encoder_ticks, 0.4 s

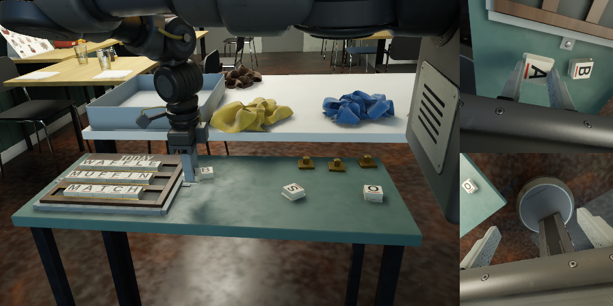R joints 126 13 -91 136 -67 29 -126, 322 -78 330, 0 0 -100, -26 -96 0, 110. L joints 93 84 -114 111 -65 -10 31, 363 547 71, 9 0 -100, 99 11 9, 33. Torso joints 692. Base. Camera -294 274 437, 87 24 -42, 25 -97 -5
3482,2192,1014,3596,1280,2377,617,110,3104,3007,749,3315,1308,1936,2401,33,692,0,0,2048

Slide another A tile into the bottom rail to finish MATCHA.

3482,2193,1013,3596,1280,2377,615,110,3072,3108,761,3200,1359,1978,2192,0,692,0,0,2048
